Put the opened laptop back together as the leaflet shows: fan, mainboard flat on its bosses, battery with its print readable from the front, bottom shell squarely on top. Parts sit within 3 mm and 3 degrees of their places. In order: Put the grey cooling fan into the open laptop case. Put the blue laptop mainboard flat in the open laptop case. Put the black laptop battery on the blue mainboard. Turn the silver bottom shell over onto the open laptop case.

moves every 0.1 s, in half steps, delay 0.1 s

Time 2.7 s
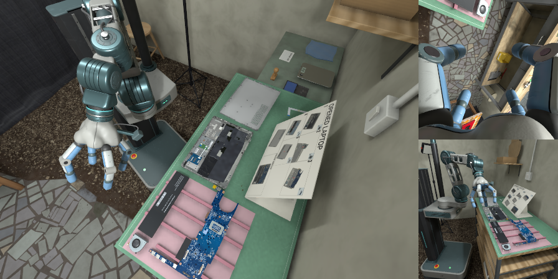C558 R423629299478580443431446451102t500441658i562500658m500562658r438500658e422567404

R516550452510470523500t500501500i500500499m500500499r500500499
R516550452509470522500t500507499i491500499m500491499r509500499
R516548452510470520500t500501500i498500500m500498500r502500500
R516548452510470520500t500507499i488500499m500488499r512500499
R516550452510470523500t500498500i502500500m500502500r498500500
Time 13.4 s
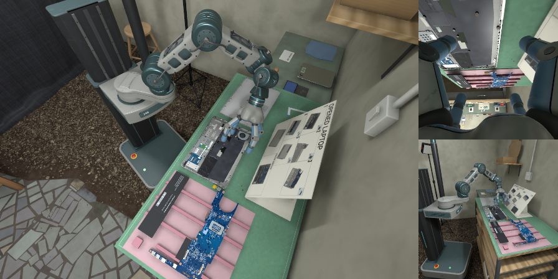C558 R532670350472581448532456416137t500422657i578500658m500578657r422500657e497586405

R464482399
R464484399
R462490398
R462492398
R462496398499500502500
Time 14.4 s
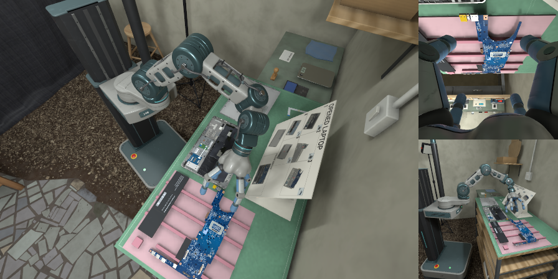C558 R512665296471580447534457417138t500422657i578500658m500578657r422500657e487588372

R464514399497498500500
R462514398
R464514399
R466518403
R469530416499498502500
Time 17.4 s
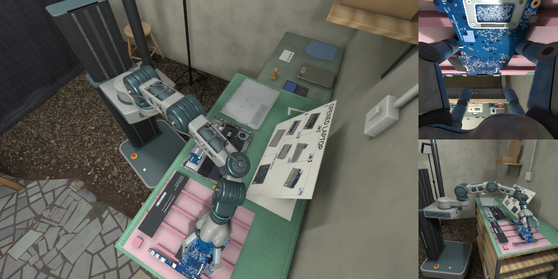C558 R496685253470579446535457417111t500427658i570500658m500558658r442500658e482617343

Rm500492499
hold
hold
hold
R500474500
R504448505
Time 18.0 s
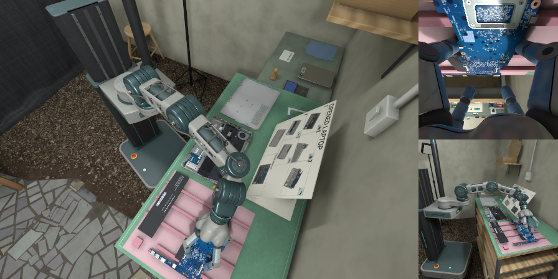C558 R496685253470579446535456417101t500428657i569500657m500548657r451500657e482617343

R510438533
R519444565
R525458592
R528476605502500501500
R529486610
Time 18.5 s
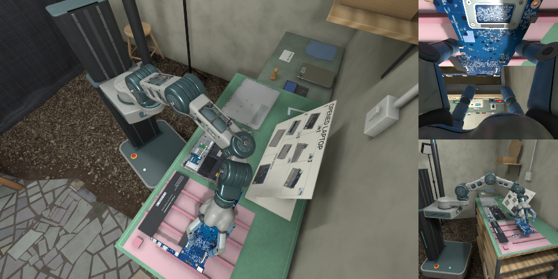C558 R500672264471578445535456418101t500428657i569500657m500548657r451500657e483601352

R529490610
R529494610
R529500610502500501500
R532506610
R532510610
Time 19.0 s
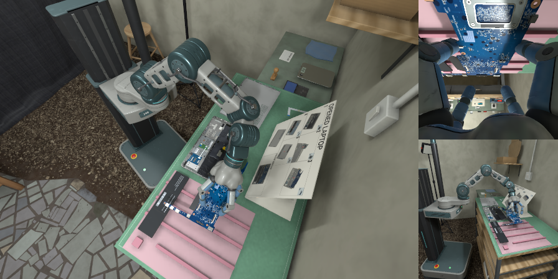C558 R508670293471578445536456418101t500428657i569500657m500548657r451500657e485587371

R530516609
R530520609
R530522606
R528522599
R521518579
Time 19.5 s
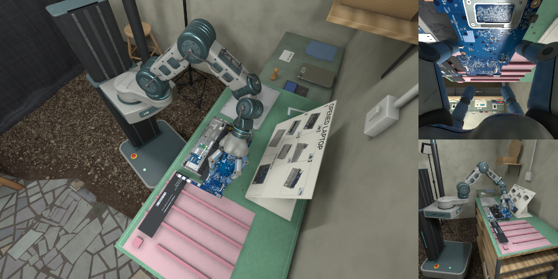C558 R516675322471578445536456418101t500428657i569500657m500548657r451500657e491584388

R513512555
R507506528503498500500
hold
R500498500
hold
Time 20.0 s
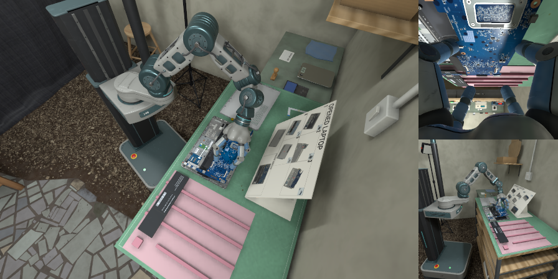C558 R520678335471579445537456418101t500428657i569500657m500548657r451500657e493584395

R500502500
R498516499
R498530496500502500500
R498532499
R500526500
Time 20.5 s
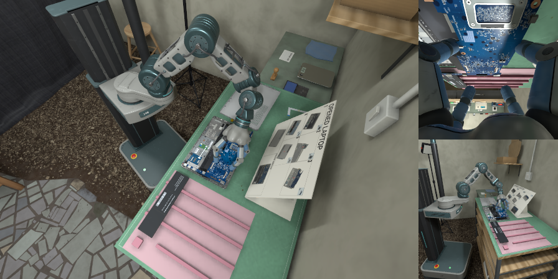C558 R519681335471579446536456418101t500428657i569500657m500548657r451500657e495585395

R499514502i480501500
hold
hold
Ri480501499
R500500500t500510501i485501500
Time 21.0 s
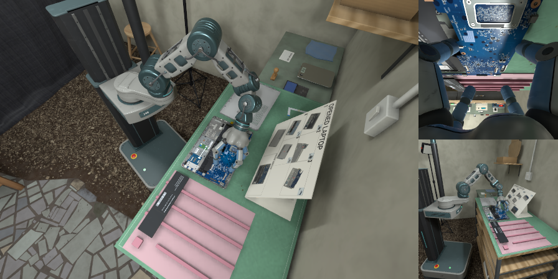C558 R519685335471579446536456418101t500428657i569500657m500548657r451500657e496587394

Rt500503500i495500500
Rt500499500i501500500m500501500r499500500
Rt500497500i503500500m500504500r496500500
Rt500495500i504500500m500506500r494500500
Rt500489500i511500500m500524500r476500500
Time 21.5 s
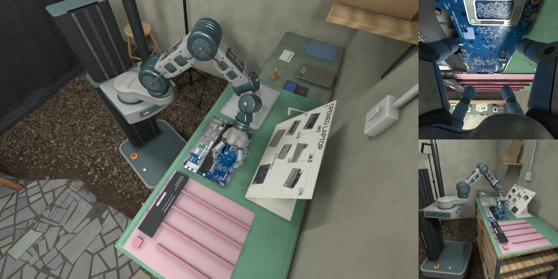C558 R519685335471579446536456418105t500425657i572500657m500549657r450500657e496587394

Rt500492500i507500500m500525500r476500500
Rt500493500i501500500m500521500r480500500
Rt500495499
Rt500495499m500504500
Rt500494499
hold
